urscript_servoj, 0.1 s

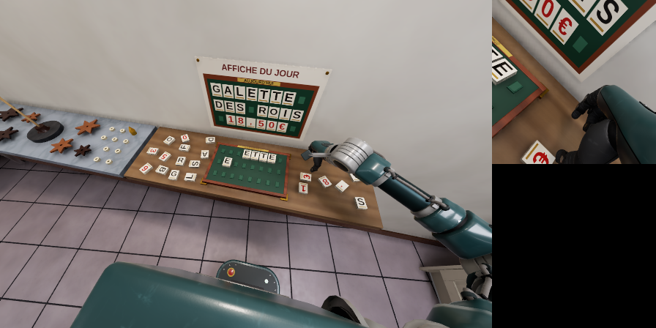R joints 49 56 -62 115 39 -63 48, 536 -160 941, 5 1 -100, 98 20 5, 32, tips 16 14 125, 16 79 126, 7 44 74, -10 40 66, -22 39 60. Torso joints 755. Base. Camera 123 10 1465, 55 12 -82, 21 -98 0
servoj([0.8515, 0.9854, -1.0850, 2.0155, 0.6732, -1.1063, 0.8423])
rq_move(169)
set_thumb([0.016, 0.014, 0.125])
set_index([0.016, 0.079, 0.126])
set_middle([0.007, 0.044, 0.074])
set_ring([-0.010, 0.040, 0.066])
set_little([-0.022, 0.039, 0.060])
set_torso([0.755])
set_base([0.000, 0.000, 0.0000])

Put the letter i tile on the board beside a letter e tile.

servoj([0.8533, 1.1237, -1.0770, 1.9588, 0.8369, -0.9614, 0.6717])
rq_move(167)
set_thumb([0.015, 0.014, 0.125])
set_ring([-0.010, 0.041, 0.065])
set_little([-0.021, 0.039, 0.059])
set_base([0.000, 0.000, -0.0001])
